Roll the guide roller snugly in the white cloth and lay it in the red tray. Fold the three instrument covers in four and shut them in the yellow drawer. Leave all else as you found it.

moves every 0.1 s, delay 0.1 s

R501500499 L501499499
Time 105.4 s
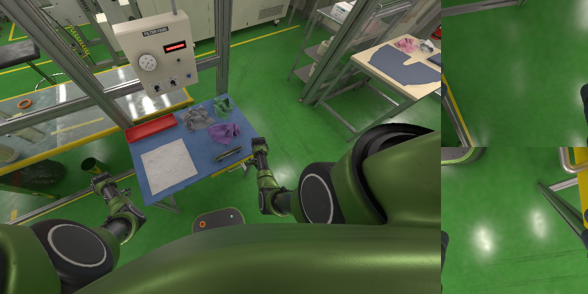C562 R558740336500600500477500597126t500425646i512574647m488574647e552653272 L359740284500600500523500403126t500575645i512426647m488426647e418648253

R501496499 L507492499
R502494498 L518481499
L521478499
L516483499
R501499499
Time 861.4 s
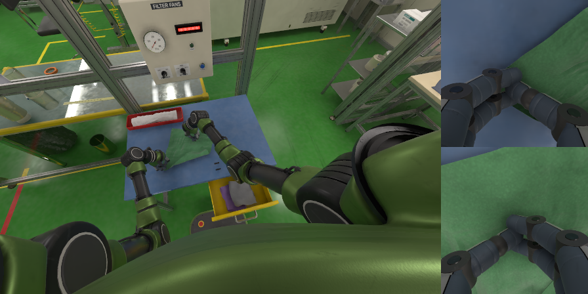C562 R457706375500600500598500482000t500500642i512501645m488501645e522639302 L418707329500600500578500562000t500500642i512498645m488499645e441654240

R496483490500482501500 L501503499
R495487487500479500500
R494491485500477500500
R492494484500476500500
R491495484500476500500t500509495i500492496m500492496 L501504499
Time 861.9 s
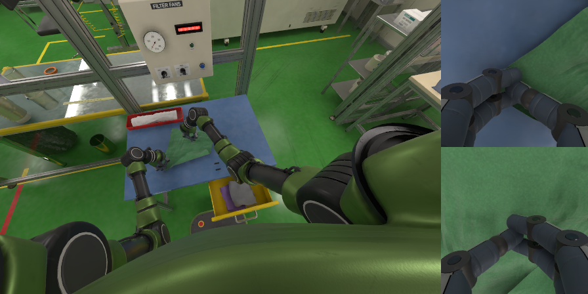C562 R455700371500600500599500510000t500500642i512502645m488501645e522638302 L418707328500600500578500562000t500500642i512498645m488499645e441654239

R491496483500477500500t500502499i500497499m500497499
R491497483500477500500t500496502i500502501m500502501
R492498482499477500500t500497501
R491498482499476500500
R491498482499476500500i500501500
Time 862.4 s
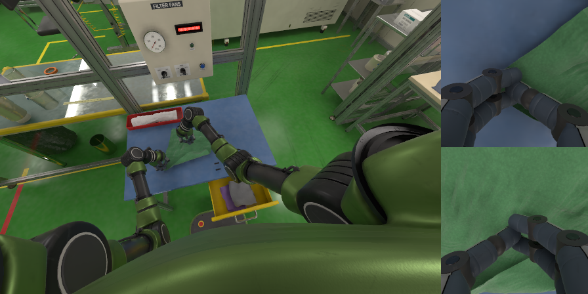C562 R451699364500600500590500543000t500497643i512503646m488503646e519637302 L418707329500600500578500562000t500500642i512498645m488499645e441654239

R491500481500476500500
R491502479500477500500t500498500m500501500
R492506477500476500500
R492509478500476500500
R493512480500477500500
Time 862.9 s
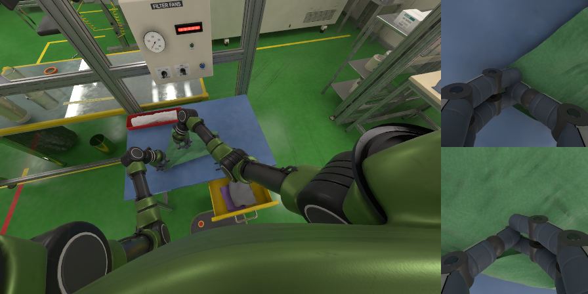C562 R447700355500600500570500571000t500496643i512503646m488503646e515635302 L418707329500600500578500562000t500500642i512498645m488499645e441654239

R494516483500482500500
R497519487499488500500
R499515492
hold
Rt500502499i500498499m500498499
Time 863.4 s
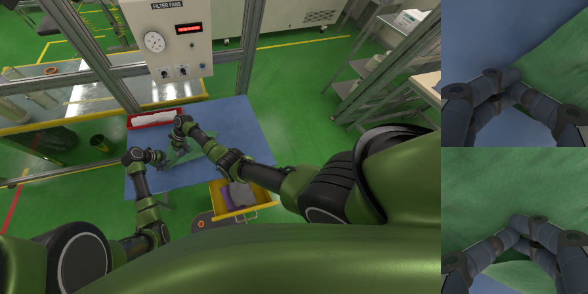C562 R445706350500600500554500584000t500496643i512503646m488503646e512634302 L418707329500600500578500562000t500500642i512498645m488499645e441654239

Rt500510495i500492496m500492496
Rt500517491i500487493m500486493
R501501500
hold
Ri500488494
R502500497
R504500493501499500500t500514493i500487494m500487494
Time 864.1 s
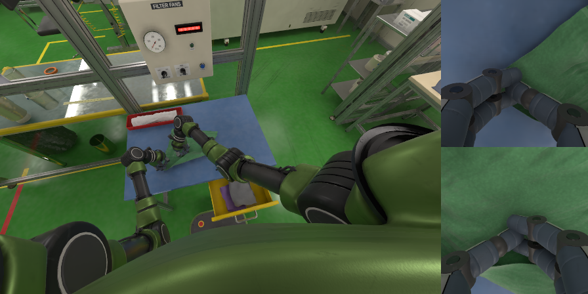C562 R445707350500600500554500584000t500500641i512502645m488501645e512634302 L418707329500600500578500562000t500500642i512498645m488499645e441654240

R506500488
R507500485
R508500484500499500500 L501503498
R508500484m500487493
R508500484500499500500
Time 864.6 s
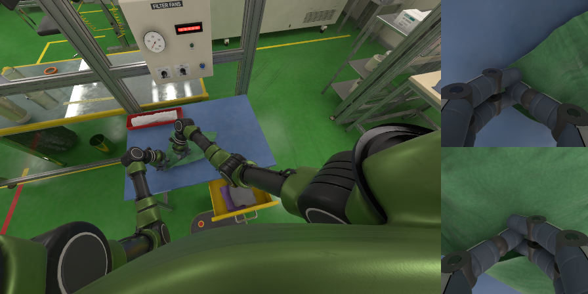C562 R448707344500600500553500585000t500500642i512502645m488501645e516638297 L418707329500600500578500562000t500500642i512498645m488499645e441654239

R508499484500498500500 L501504499
R508499484
R508499484
R508499485500499500500
R509499487
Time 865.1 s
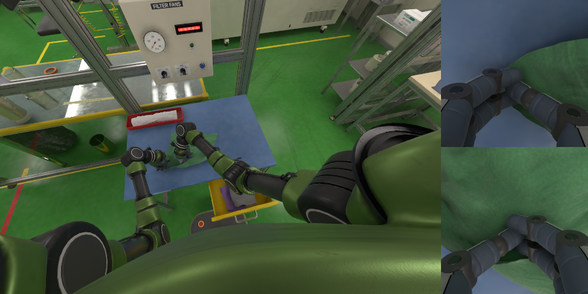C562 R451706337500600500551500586000t500500642i512502645m488501645e520643291 L418707329500600500578500562000t500500642i512498645m488499645e441654240

R511500489500499500500
R513500491500499500500
R515500492
R516499493500499500500
R516500493
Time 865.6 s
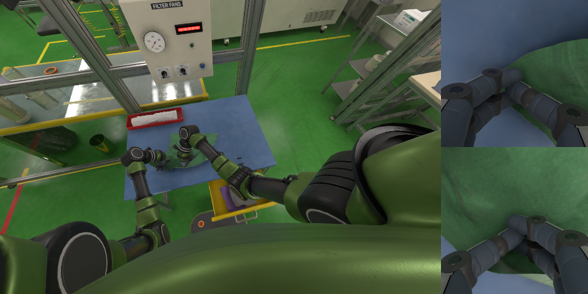C562 R456706334500600501550500587000t500500642i512502645m488501645e525646287 L418707329500600500578500562000t500500642i512498645m488499645e441654240

R516499494500498500500
R516500494
R516500494
R516500494500499500500
R516500493
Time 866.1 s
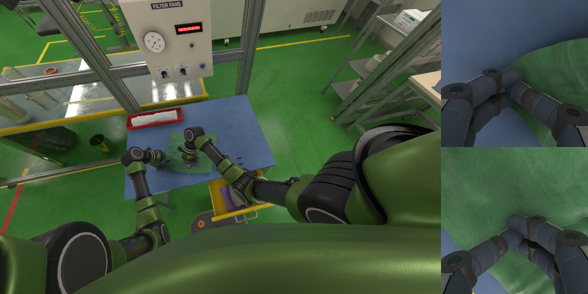C562 R462706332500600501548500588000t500500642i512502645m488501645e529648283 L418707329500600500578500562000t500500642i512498645m488499645e441654240

R514500494
R509500496t500509496i500491496m500491496
Rt500503499i500496499m500496499
Rt500496502i500502501m500501501
Rt500499500i500499499m500499499
Rt500508496i500492496m500492496
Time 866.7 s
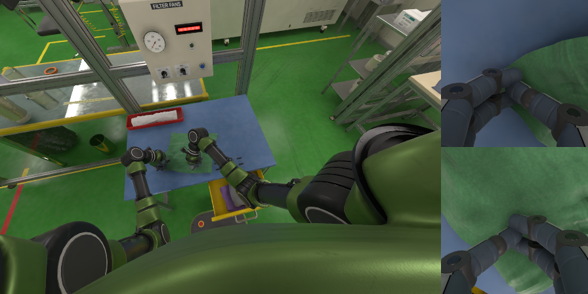C562 R466706330500600501548500588000t500498643i512503646m488502646e532649281 L418707329500600500578500562000t500500642i512498645m488499645e441654240

Rt500516490i500486492m500486492
Rt500516490i500485492m500485492
Rt500515492i500486493
R501500500m500487493
Rm500487493
Rt500514492
Rt500504498i500495498m500495498
R500500500t500499500i500499499m500499499
Rt500501500i500497499m500497499
Rt500509494i500491495m500491495
Rt500516491i500486492m500486492
hold
Rt500514492
Rm500487493
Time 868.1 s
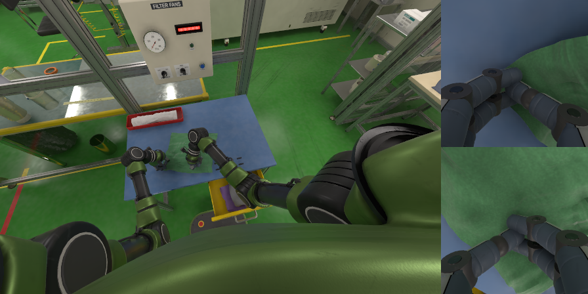C562 R466706331500600501548500588000t500499643i512502646m488502646e532649281 L418707329500600500578500562000t500500642i512498645m488499645e441654240

hold
hold
Rt500510494i500490495m500490495
Rt500504498i500495498m500495498
Rt500498501i500500501m500500501
Rt500497501i500501500
Rt500505497i500494497m500494497
Rt500513492i500488493m500488493
Rt500515492i500486493m500486493
Rm500487493
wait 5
Rt500510495i500490495m500490495
Rt500504498i500495498m500495498
Rt500499501i500499500m500499500
Rt500503498i500496498m500496498
Rt500511494i500490495m500490495
Rt500514491i500487492m500487492
Rt500514492i500487493m500487493
Ri500487493m500487493
hold
hold
Rt500511494i500490495m500490495
Rt500505497i500495497m500495497
Rt500499501i500499500m500499500
Rt500495502i500503501m500503501
Rt500501500i500498499m500498499
Rt500509495i500491495m500491495
Rt500514492i500486493m500487493
Rm500487493
hold
Rt500513493m500487493
hold
Rt500511494i500490495m500490495
Rt500503498i500496498m500496498
Rt500498501i500501500m500501500
Rt500496502m500501501
